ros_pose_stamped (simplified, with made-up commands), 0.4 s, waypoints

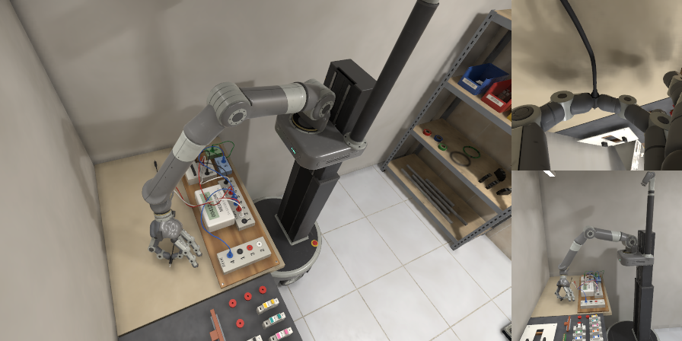R 688 201 898, 6 49 -87, -88 43 18, 4, tips 0 -17 158, 30 96 176, 0 11 161, -30 96 176. Base. Camera 681 671 1952, -34 -55 -76, -90 41 11
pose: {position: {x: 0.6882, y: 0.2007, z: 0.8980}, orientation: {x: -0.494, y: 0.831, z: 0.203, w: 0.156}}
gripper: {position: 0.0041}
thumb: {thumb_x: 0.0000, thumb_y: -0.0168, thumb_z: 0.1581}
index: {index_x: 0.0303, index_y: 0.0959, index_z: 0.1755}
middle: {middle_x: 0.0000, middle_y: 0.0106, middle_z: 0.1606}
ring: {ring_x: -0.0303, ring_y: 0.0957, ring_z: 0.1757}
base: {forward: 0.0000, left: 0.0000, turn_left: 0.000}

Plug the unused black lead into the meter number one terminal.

pose: {position: {x: 0.7466, y: 0.2614, z: 0.9341}, orientation: {x: -0.494, y: 0.831, z: 0.203, w: 0.156}}
gripper: {position: 0.0000}
thumb: {thumb_x: 0.0000, thumb_y: -0.0083, thumb_z: 0.1532}
index: {index_x: 0.0303, index_y: 0.0952, index_z: 0.1758}
middle: {middle_x: 0.0000, middle_y: -0.0029, middle_z: 0.1526}
ring: {ring_x: -0.0303, ring_y: 0.0953, ring_z: 0.1756}
base: {forward: -0.0002, left: 0.0000, turn_left: 0.000}
